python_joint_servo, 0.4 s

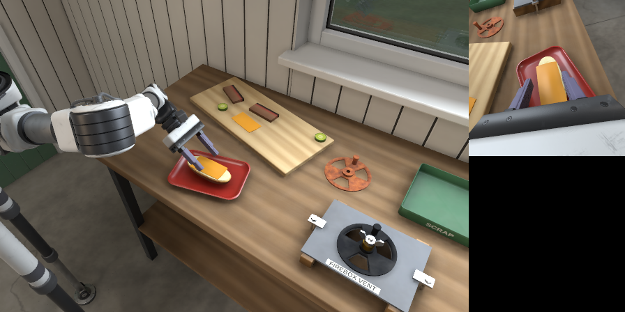R joints 72 110 -110 133 -123 99 139, 623 -238 66, 19 -74 -64, -97 -24 -1, 58. Torso joints 585. Base. Camera 260 -801 746, 45 54 -71, 75 -66 -3
arm.servo_j([1.265, 1.922, -1.921, 2.317, -2.146, 1.724, 2.428])
arm.gripper.move(0.058)
torso.move(0.585)
base.move(0.000, 0.000, 0.000)

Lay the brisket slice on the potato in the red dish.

arm.servo_j([1.072, 1.897, -1.875, 2.081, -2.049, 1.780, 2.375])
arm.gripper.move(0.053)
